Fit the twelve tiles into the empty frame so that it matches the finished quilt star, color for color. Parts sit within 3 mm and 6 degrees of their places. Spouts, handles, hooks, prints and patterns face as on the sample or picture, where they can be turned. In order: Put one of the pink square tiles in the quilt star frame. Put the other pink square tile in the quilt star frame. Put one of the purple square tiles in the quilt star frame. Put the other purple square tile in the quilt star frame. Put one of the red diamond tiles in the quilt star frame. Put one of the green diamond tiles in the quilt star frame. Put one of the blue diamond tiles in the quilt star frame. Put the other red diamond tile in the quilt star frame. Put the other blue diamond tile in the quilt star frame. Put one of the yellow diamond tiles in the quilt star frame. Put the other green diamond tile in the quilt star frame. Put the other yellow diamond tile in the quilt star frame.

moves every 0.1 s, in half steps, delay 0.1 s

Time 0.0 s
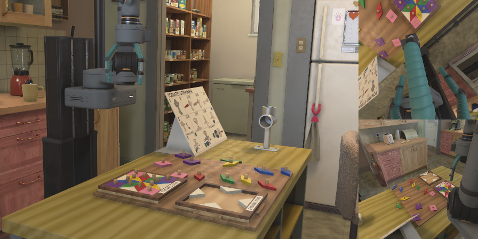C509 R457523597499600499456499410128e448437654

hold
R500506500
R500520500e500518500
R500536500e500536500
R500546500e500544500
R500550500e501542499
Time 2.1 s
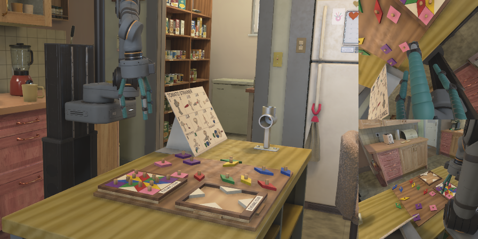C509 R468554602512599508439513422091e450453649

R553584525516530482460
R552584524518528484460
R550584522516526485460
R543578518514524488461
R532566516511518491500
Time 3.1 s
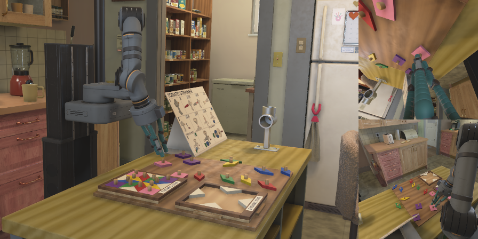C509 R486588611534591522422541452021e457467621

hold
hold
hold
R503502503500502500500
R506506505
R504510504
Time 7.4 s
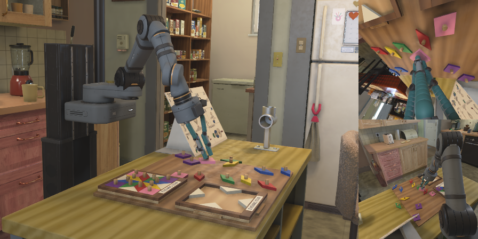C509 R525582582541591501409541496012e475474618

B500451500
B500443500
B500439500
B500438500
B500440500
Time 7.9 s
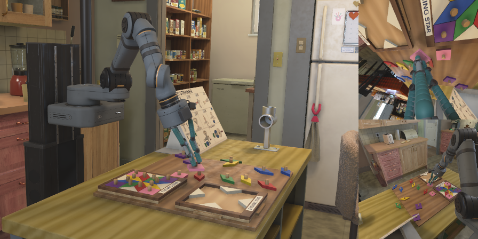C509 R513582557541591501409541496012e463474594

B500445500
B500453500
B500463500
B500475500
B500488500
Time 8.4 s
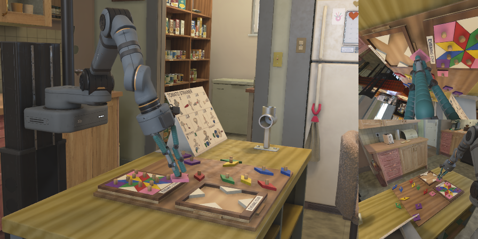C509 R500582531541591501409541496012e450474569

hold
hold
hold
hold
hold
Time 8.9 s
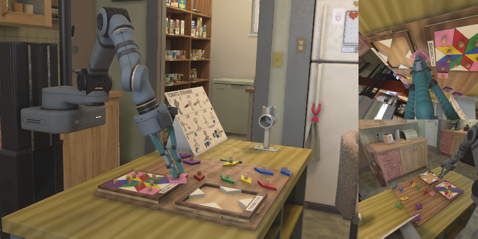C509 R500582529541591501409541496012e449474566

hold
hold
R521500486500508500500
R541498470500516500500
R563500455500522500500
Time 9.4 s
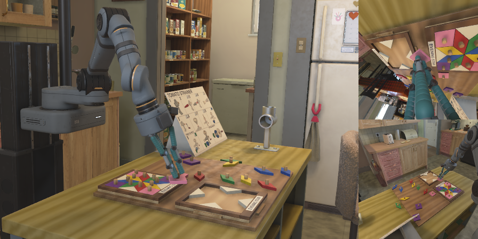C509 R501582528541591500409541498012e450475566

R579500445500528500500
R587500439499532499500
R588502437497532500500
R584504439497532500500
R580508443497530497500
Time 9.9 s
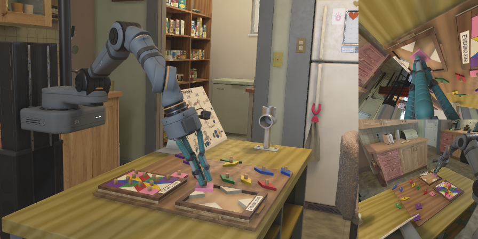C509 R521582513538592491411540521012e461487561

R566512452497524497500
R551516463497518497500
R529518478
R511520491500504497500
R501512499
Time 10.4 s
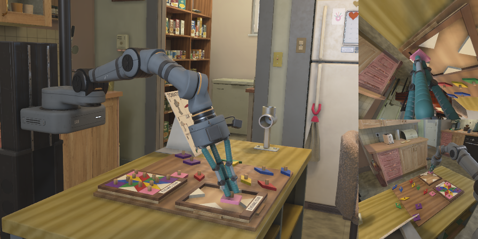C509 R537586502536591482417540538012e470505557

hold
R501500501
hold
R500500500
hold
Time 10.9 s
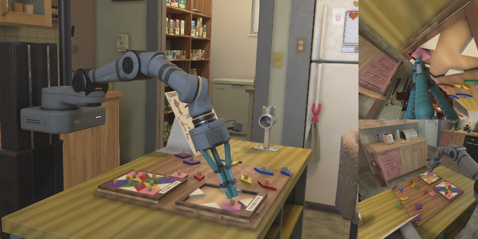C509 R537588501537591482417541538002e471506557

hold
R500500500500500500519
hold
hold
hold
hold
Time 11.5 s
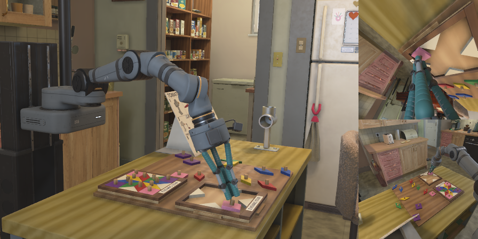C509 R537587501537591482417541538015e471506557

hold
hold
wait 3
R501492501497506503500
R501484501495510506500
R503488503490514507500
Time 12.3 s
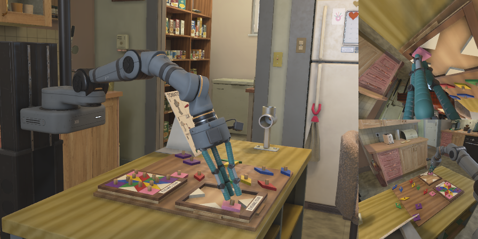C509 R537586501535591480418541540021e471505557

R503498500490516507500
R504504501492512506500
R501506501495508506500
R500504500497504503500
R500502500
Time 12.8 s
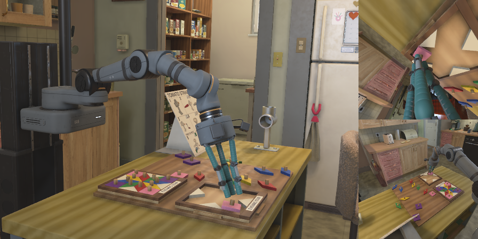C509 R538586502528591471420539546021e475505563

hold
hold
hold
R500506500500500503500
R499514501497500506500
R500518503
